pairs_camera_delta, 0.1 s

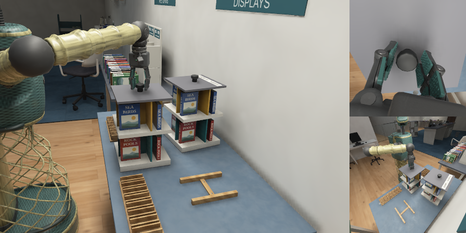R -157 -144 1216, -3 92 40, 99 7 -10, 49. Base. Camera 725, 4 -92 -39

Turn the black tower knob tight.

position x=+0 y=-1 z=+1 rotation rx=+0.5 ry=-23.1 rz=-9.6 | base forward=+0 left=+0 turn_left=+0.0
